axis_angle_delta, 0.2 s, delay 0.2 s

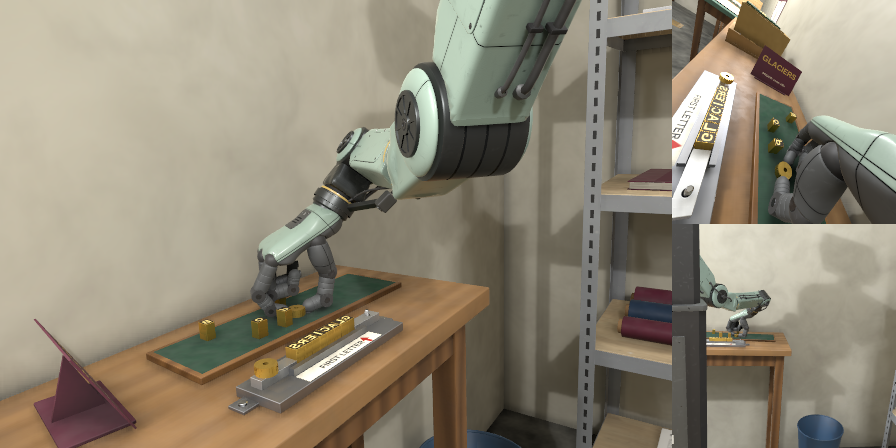R 500 -397 8, 3 3 -100, 73 68 5, 9, tips 22 35 128, 24 76 130, 8 52 83, -13 49 74. Base. Camera 153 254 285, 38 -91 -19, -93 -37 -6

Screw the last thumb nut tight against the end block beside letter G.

position: -0.1 0.0 1.1; rotation: 0.29 0.03 -0.96 0.2; gripper: 0.5; thumb: 0.0 0.2 -0.1; index: 0.1 -0.5 -0.2; middle: 0.0 0.1 -0.5; ring: 0.0 0.2 -0.5
base: 0.0 0.0 0.0
